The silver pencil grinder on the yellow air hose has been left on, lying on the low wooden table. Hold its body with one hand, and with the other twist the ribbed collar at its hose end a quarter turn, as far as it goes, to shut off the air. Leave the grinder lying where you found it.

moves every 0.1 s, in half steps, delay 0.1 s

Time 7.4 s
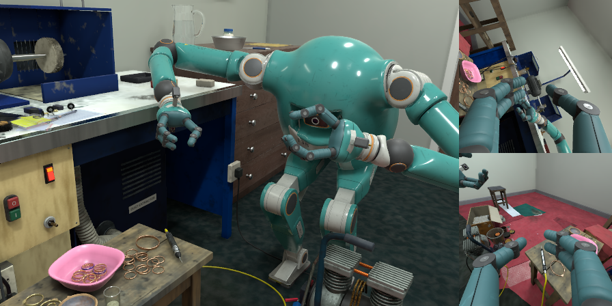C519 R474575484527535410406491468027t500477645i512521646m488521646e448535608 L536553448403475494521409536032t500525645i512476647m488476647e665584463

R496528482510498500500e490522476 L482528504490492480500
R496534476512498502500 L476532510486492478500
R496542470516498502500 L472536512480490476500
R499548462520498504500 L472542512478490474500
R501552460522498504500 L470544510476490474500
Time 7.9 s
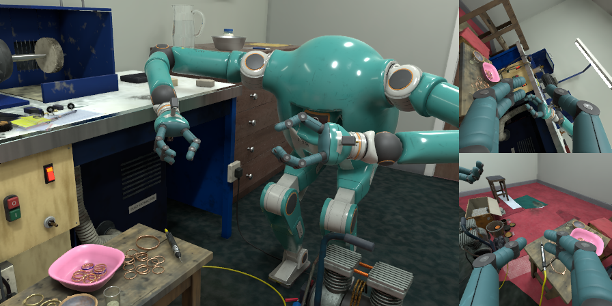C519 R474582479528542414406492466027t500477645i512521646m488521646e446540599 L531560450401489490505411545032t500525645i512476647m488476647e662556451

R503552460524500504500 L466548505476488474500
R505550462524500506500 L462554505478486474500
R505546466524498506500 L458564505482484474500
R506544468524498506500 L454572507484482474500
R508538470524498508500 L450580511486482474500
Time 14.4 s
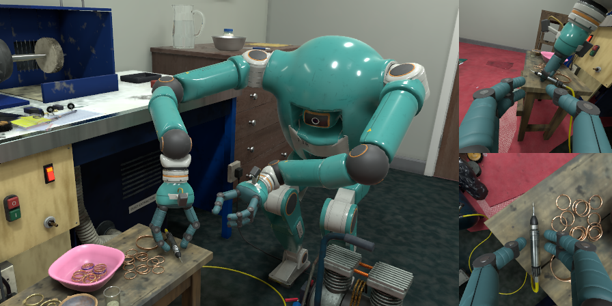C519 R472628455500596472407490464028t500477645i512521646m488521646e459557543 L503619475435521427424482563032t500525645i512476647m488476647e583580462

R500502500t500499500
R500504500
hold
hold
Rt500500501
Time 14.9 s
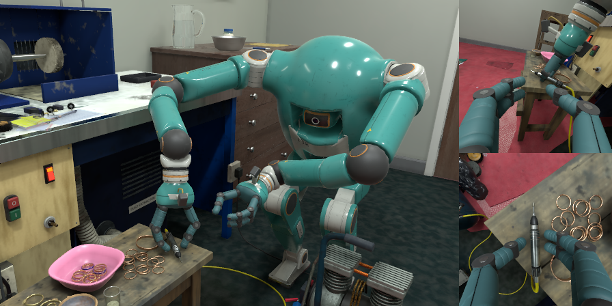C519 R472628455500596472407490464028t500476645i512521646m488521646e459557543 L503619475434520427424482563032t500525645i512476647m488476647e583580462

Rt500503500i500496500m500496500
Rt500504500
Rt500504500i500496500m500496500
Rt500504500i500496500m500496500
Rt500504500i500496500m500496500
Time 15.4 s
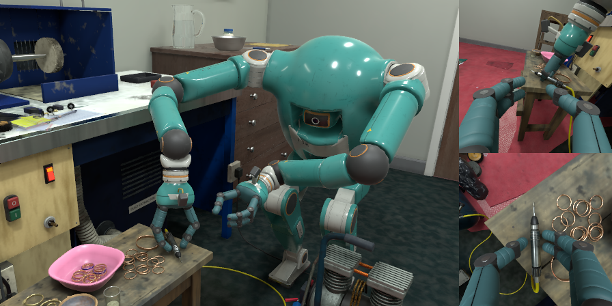C519 R472628455500596472407490464022t500479645i512518646m488518646e459557543 L503619475435521427424482563032t500525645i512476647m488476647e583580462

Rt500504500i500496500m500496500
Rt500504500i500496500m500496500
Rt500504500i500496500m500495500
Rt500499500i500495500m500501500
Rt500505498i500496498m500496498
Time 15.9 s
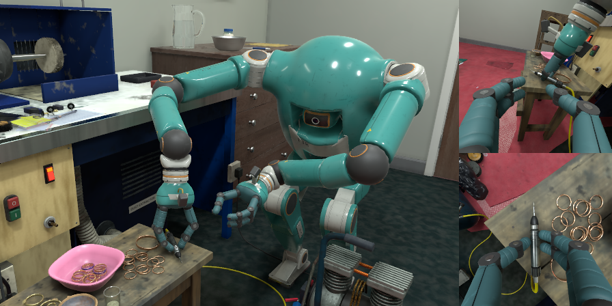C519 R472628455500596472407490464013t500484645i512513647m488514647e459557543 L503619475434520427424482563032t500525645i512476647m488476647e583580462

R500504500t500516493i500489495m500487495
Rt500527486i500482490m500479490
Rt500528484i500479489m500478489
Rm500477489
R502504500500504500500i500480490
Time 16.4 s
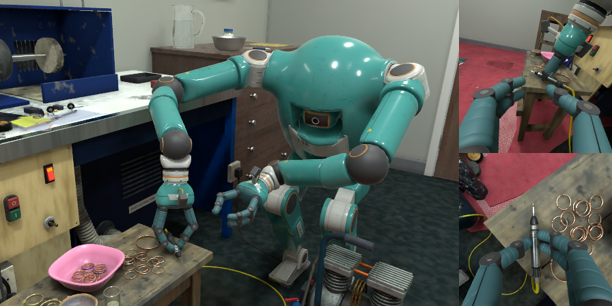C519 R472629455500596472407489464008t500486644i512511646m488513646e459557543 L503619475435521427424482563032t500525645i512476647m488476647e583580462

R504504502500510500500t500526485
R508504504500518500500t500526486
R510504504502522500500
R514504504502526500500
R514504504500528498500
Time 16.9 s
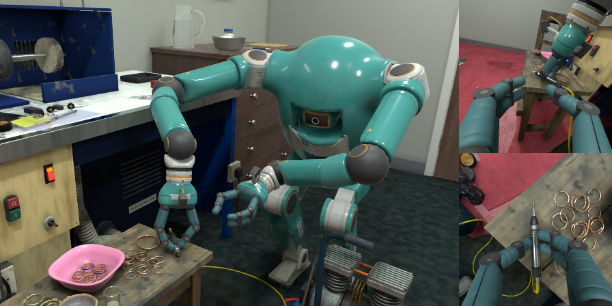C519 R473629455496596472404489475008t500487644i512511646m488513646e459558542 L503619475435520427424482563032t500525645i512476647m488476647e583580462

R516504506500530498500
R516504504500532500500
R516504504502534500500
R516504502502536500500
R516504502500536500500
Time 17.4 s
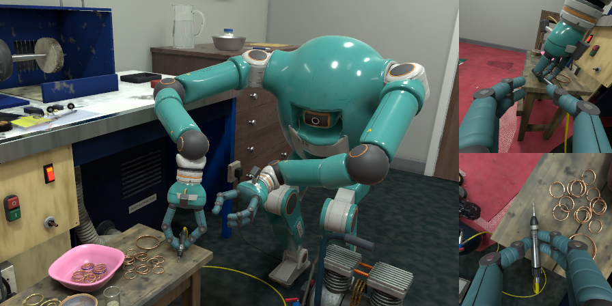C519 R476629456489596474401489503008t500487644i512511646m488513646e460558541 L503619475435521427424482563032t500525645i512476647m488476647e583580462

R518504500500536500500
R516504500500536500500
R516502498500534500500
R516502498500532498500
R514504498500532500500
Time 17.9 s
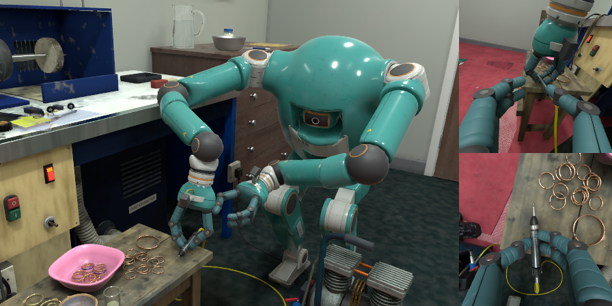C519 R480629457481596478406489532008t500487644i512511646m488513646e464560537 L503619475435521427424482563032t500525645i512476647m488476647e583580462

R512504498502530500500
R512502498502528500500
R510502498500524500500
R508502496500520500500
R506502498500514500500
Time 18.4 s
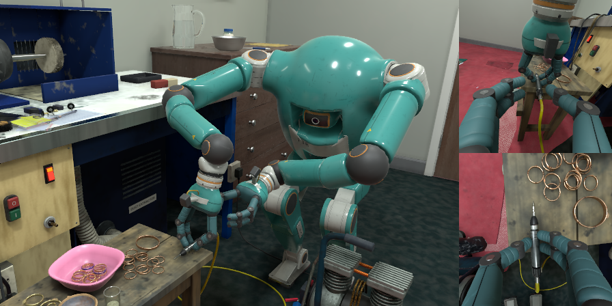C519 R483629456476596485418489557008t500487644i512511646m488513646e468562533 L503619475435521427424482563032t500525645i512476647m488476647e583580462

hold
R502502500500502498500
hold
R500502500500500500500
hold
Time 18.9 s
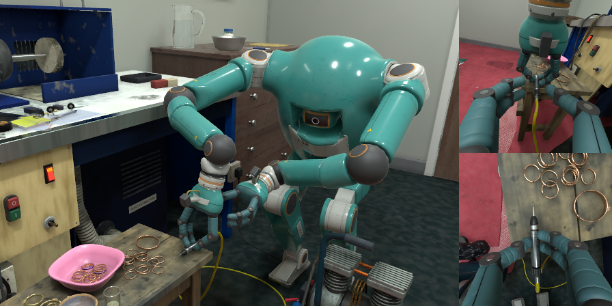C519 R483629456476596487423489564008t500487644i512511646m488513646e469562532 L503619475435521427424482563032t500525645i512476647m488476647e583580462

hold
hold
R500504500
R500510500
R500516500
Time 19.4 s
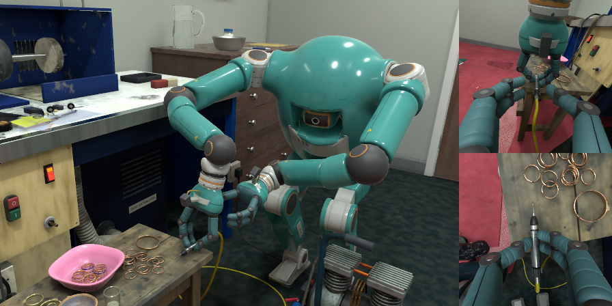C519 R483629456475596486423489563008t500487644i512511646m488513646e469562532 L503619475435521427424482563032t500525645i512476647m488476647e583580462

R500520500
R500522500
hold
hold
R500524500
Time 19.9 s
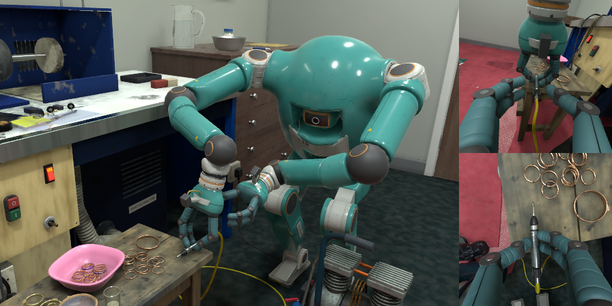C519 R483629456475596486424489564008t500487644i512511645m488513646e469563531 L503619475434520427424482563032t500525645i512476647m488476647e583580463

R500526500
hold
L498502500498500498500
L492508498492500494500
L486514496484500490500
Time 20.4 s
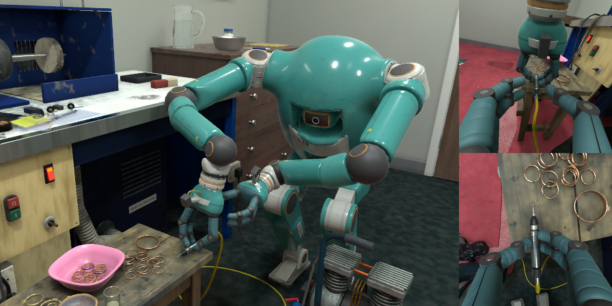C519 R484629456475596486424489564008t500487644i512511645m488513646e469563531 L503619476435520427424483563032t500525645i512476647m488476647e583580463

L482520494480500488500
L478526494480500486500
L476528492480500486500
L476530490480500488500
L478530486480500488500
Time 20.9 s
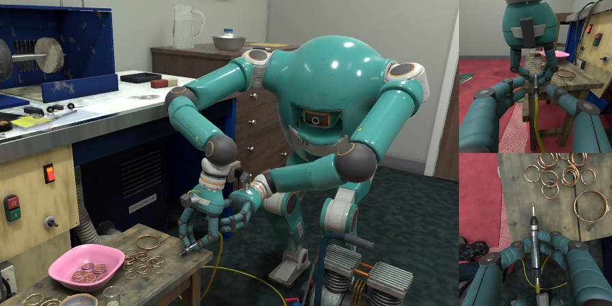C519 R484629456475596486424489564008t500487644i512511645m488513646e469563531 L498624474437515424423503564032t500525645i512476647m488476647e578581468

L480530484480500486500
L484526486480500486500
L488522486482500488500
L492518488490500492500
L494512490
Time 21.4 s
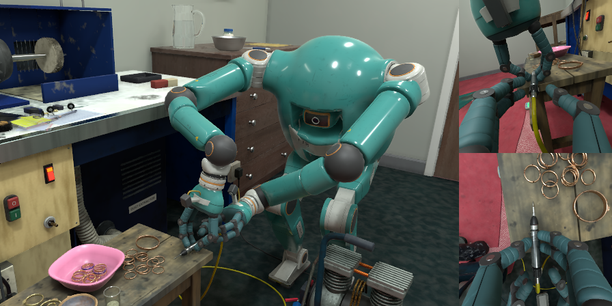C519 R484629456475596486424489564008t500487644i512511645m488513646e469563531 L494631471438508422425522562032t500525645i512476647m488476647e573584474

L496508494
L498504496500500500500
hold
R500528500
L500502500
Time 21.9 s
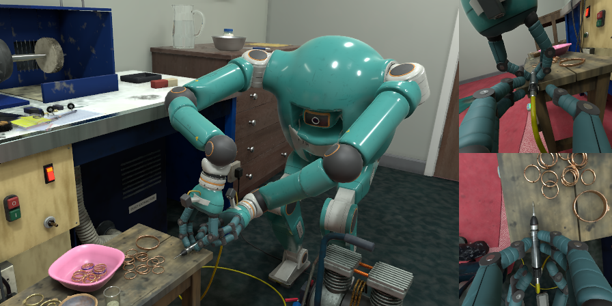C519 R484629456475596486424489564008t500487644i512511645m488513646e469563531 L493633470438507422425526561032t500525645i512476647m488476647e573584475

hold
hold
hold
hold
hold
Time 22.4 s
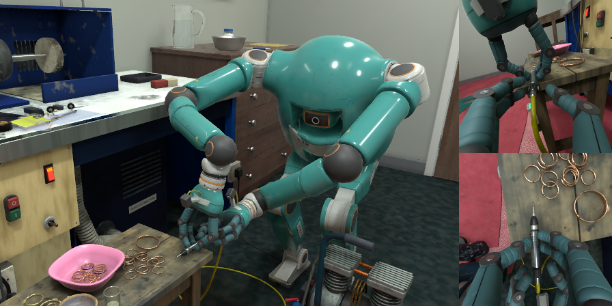C519 R484629456475596486424489564008t500487644i512511645m488513646e469563531 L493633470438507422425526561032t500525645i512476647m488476647e573584475

hold
hold
hold
L498506496
L498508494500496500500t500496500i500505500m500505500
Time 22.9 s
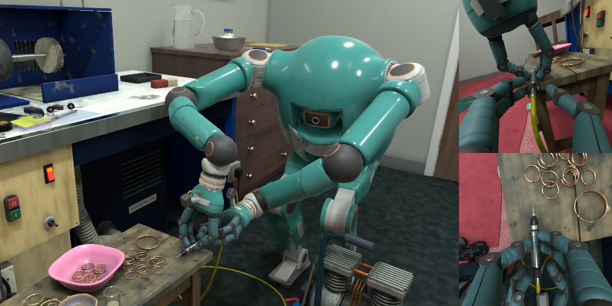C519 R484629456475596486424489564008t500487644i512511645m488513646e469563531 L493633470438507422425526561032t500525645i512476647m488476647e573584475

L498508496t500495500
Li500505500m500505500
Lt500495500i500506500m500506500
Lt500495500i500505500m500505500
Lt500495500i500506500m500506500
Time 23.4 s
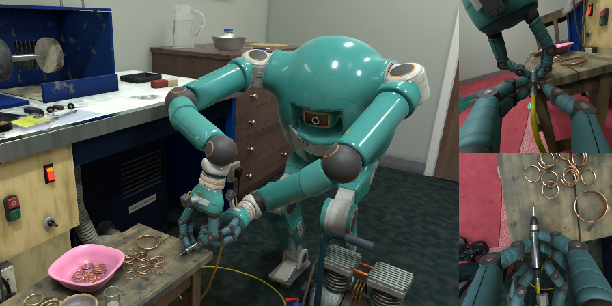C519 R484629456475596486424489564008t500487644i512511645m488513646e469563531 L493633469440506421424526560021t500520645i512482647m488482647e573585476

Lt500495500i500506500m500506500
Lt500495500i500501500m500506500
Lt500495500i500500499m500506499
Lt500501500m500506500
Lt500501500m500505500
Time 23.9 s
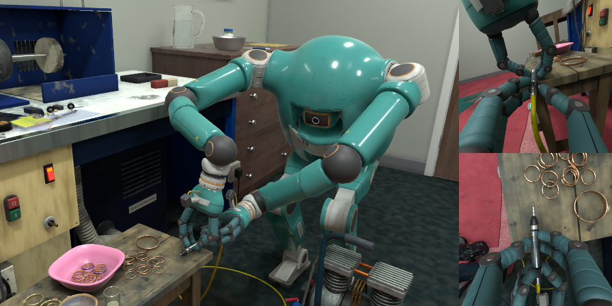C519 R484629456475596486424489564008t500487644i512511645m488513646e469563531 L493633469440506421424526560009t500513646i512485647m488490647e573585476

Lt500489496i500510497m500507497
Lt500480491i500517494m500513493
Lm500511493
Lt500481490i500519492
Li500520491m500504498
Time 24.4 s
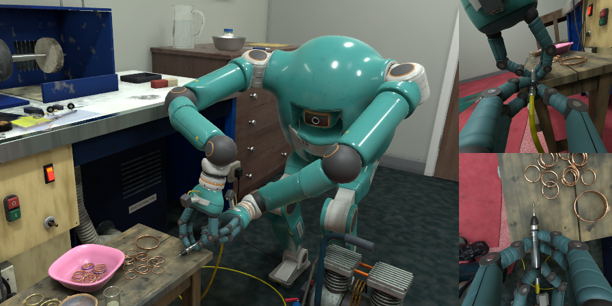C519 R484629456475596486424489564008t500487644i512511645m488513646e469563531 L492634469439506421424526560000t500510645i512486647m488500643e573585476

Lt500481490i500521491
hold
Lt500480489
Li500522490m500505498
Lt500478487i500524489m500506498
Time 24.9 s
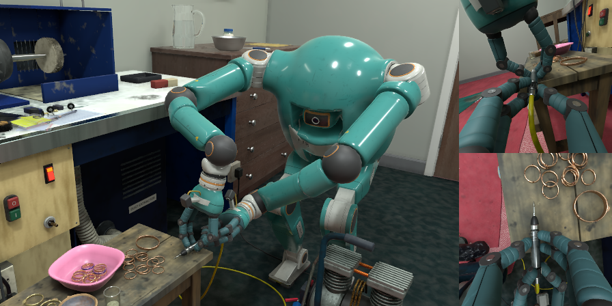C519 R484629456475596486424489564008t500487644i512511645m488513646e469563531 L492634469440506421424526560000t500509645i512486647m488500643e573585476

Lt500475485i500526487m500508496
Lt500474484i500527487m500509496
L500502500502500500500i500528486
L500502500508500506500t500473483
L500502500512500514500
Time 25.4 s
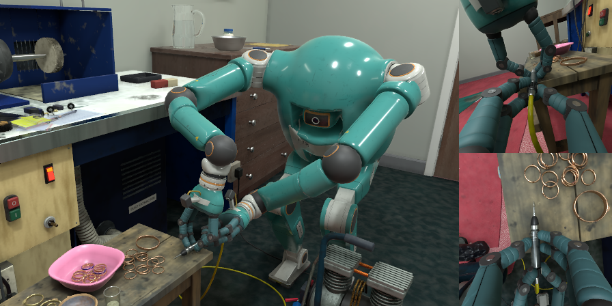C519 R484629456475596486424489564008t500487644i512511645m488513646e469563531 L492633469440507421424526560000t500509644i512486647m488501643e573585476

L500502500518500522500
L500502500524500528500t500474484m500513492
L502502500526502530500
L502502500526502530500
L500502500526500530500
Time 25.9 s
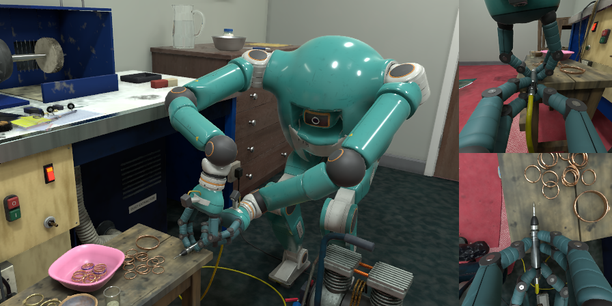C519 R484629456475596486424489564008t500487644i512511645m488513645e469563531 L492633469438507422422499562000t500508644i512486647m488502643e576587475

L500502500526500530500
L500502500526500530500
L502504500525500532500
L502504500525500532500
L502504500526502530500
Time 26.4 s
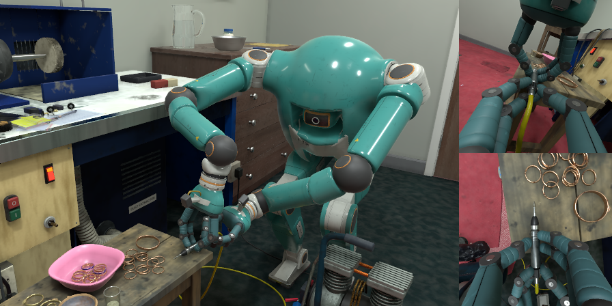C519 R484629456475596486424489564008t500487644i512511645m488513645e469563531 L492632469437506423427463557000t500508644i512486647m488502642e580591474

L502504500526502530500e512508496
L502504500526500530500
L502506500526500530500
L502506500526500530500
L502506500526500530500i500525489
